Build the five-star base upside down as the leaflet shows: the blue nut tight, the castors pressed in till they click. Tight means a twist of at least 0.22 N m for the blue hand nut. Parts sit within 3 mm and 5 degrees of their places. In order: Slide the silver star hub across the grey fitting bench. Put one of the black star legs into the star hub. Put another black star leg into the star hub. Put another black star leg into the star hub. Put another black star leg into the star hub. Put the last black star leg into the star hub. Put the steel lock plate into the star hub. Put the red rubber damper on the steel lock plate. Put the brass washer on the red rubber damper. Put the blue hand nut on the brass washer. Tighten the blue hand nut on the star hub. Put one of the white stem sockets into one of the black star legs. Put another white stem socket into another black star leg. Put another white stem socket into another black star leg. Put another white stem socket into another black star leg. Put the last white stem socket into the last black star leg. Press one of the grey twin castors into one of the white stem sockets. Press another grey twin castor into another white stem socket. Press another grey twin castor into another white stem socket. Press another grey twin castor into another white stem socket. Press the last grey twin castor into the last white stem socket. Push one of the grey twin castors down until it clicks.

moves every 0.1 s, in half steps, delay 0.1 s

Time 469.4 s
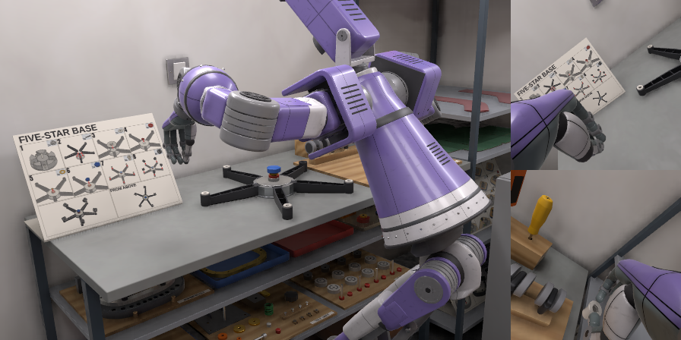C517 R621606787508599511452494588010t518529607i518563608m507545563r490542556e632593695 L453594577500600500560500420000t514459623i522450625m504450625r487449622e496554489

R440408488499484502500
R424418485500480500500
R411442479500478500500e481468518
R399464477499476502500e471488518
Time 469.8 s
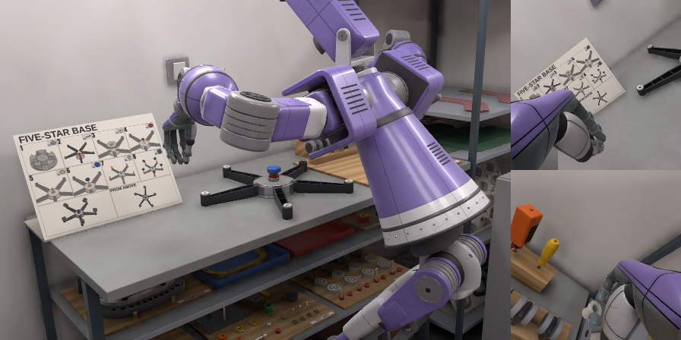C517 R607587784508599512442495581010t518529607i518563608m507545563r490542556e632581699 L453594577500600500560500420000t514459623i522450625m504450625r487449622e496555489

R391484475499472502500t499503498r499501500e462502518
R393496472499470502500
R390500462499470502500
R396500454500470500500m500500501r500500501
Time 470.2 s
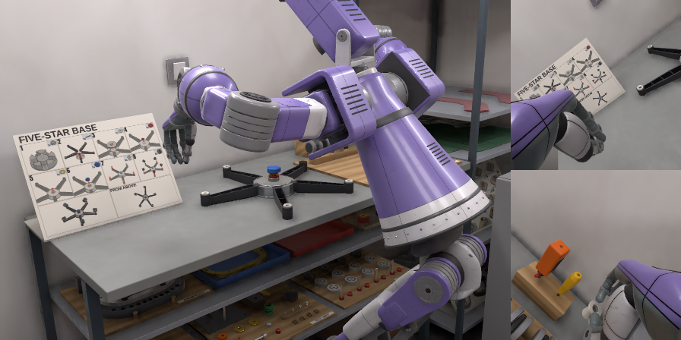C517 R585584778505599512427495568010t517529607i518563608m507545563r489543556e625580703 L453594577500600500560500420000t514459623i522450625m504450625r487449622e496555489

R398500444500468500500t500502499i501495498m500500502
R406500434499468502500t500502498i501494497r501499501
R414502426499470502500m500499502r500499501
R422502419499470502500r500499501
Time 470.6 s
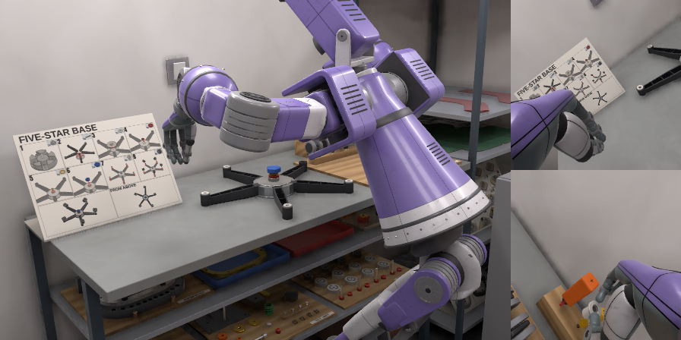C517 R564584765502599513414495551010t518529607i518563608m507545565r490542557e618584704 L453594577500600500560500420000t514459623i522450625m504450625r487449622e496555489

R428500415498470499500t499503498e474526500
R434504409497470501500i501493497m500500499
R439510404497472501500t499504498m500501498r500501499
R446526407500474500500r500501498
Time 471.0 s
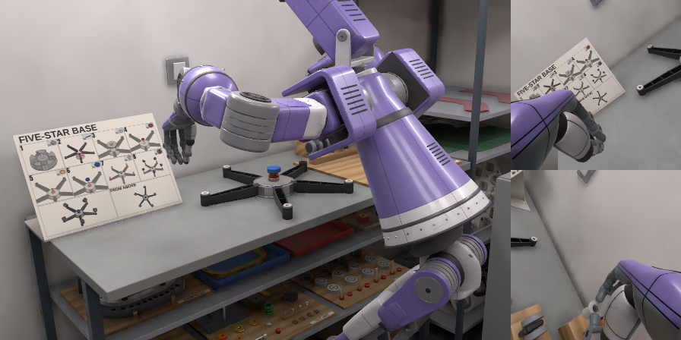C517 R550584747499599513405495531009t517529607i518563608m507544565r490542558e614589704 L453595577500600500560500420000t514459623i522450625m504450625r487449622e496555489

R450546413500476500500m500501498
R456568425497478501500
R463586439497482501500e502562470
R473596456497486501500
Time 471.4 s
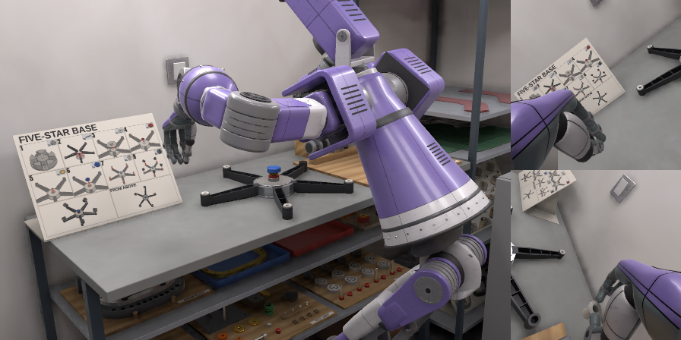C517 R540595730497599513401495515010t517529607i518563608m507545563r490543556e613598701 L453594577500600500560500420000t514459623i522450625m504450625r487449622e496555489

R480608465498488499500t500502498i501494497m500500501
R486606477t500501499i501495498m500499502r500499502
R490604483500496500500m500499503r500499503
R495590491m500499503r500499503
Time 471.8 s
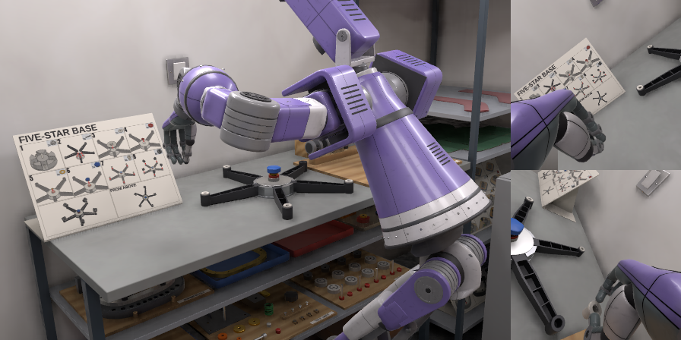C517 R536617723496599512400495509009t517529607i518563608m507545564r490542557e616610693 L453594577500600500560500420000t514459623i522450625m504450625r487449622e496555489

R498578495500498500500
R499558497
R500540500
R500524500
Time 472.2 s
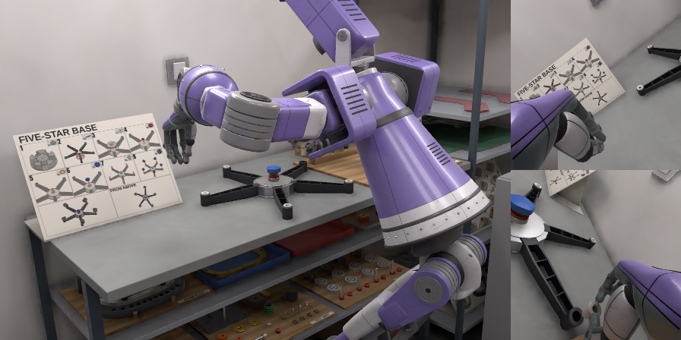C517 R535632722496599512400495507009t517529607i518562608m507544567r490542559e619617686 L453594577500600500560500420000t514459623i522450625m504450625r487449622e496555489

R500512500m500500501r500500501
hold
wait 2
R498500499
R497502497501500498500
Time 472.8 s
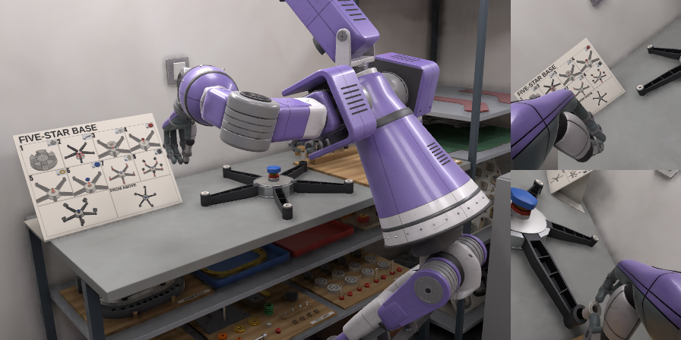C517 R535634722496599512400495507009t517529607i518562608m507544568r490542560e619618685 L453594577500600500560500420000t514459623i522450625m504450625r487449622e496555489

R497506497502500496500
R497506497502500494500
R497506497
R499508497501500498500
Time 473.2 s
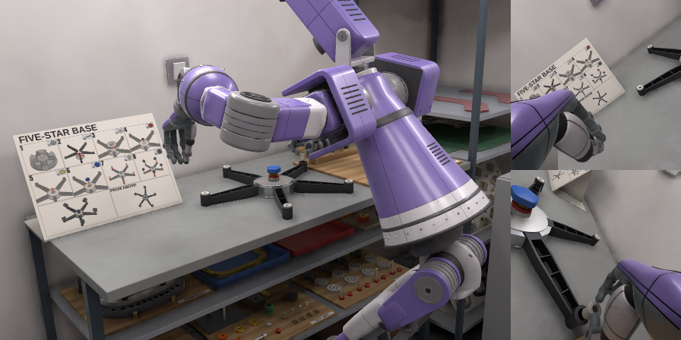C517 R535635721498599513400497507009t517529607i518562608m507544568r490542560e619618685 L453594577500600500560500420000t514459623i522450625m504450625r487449622e496555489

R500512500
R500512500
R500512500
R500510500
